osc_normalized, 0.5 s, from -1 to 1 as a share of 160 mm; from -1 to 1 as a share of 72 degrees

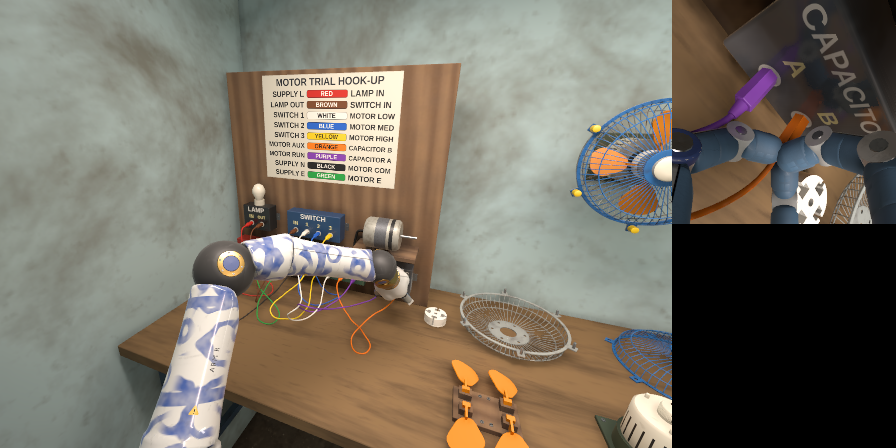R 714 -141 79, 75 -7 -65, 26 -88 39, 0, tips 0 -10 132, 3 2 128, -9 5 133. Base. Camera -61 -250 547, 88 35 -33, 37 -93 2

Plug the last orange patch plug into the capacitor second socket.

[-0.071, -0.004, 0.001, 0.000, 0.000, 0.000, 0.81, 0.000, -0.179, 0.118, 0.189, 0.113, 0.167, -0.203, 0.115, 0.187, 0.004, -0.001, 0.000]
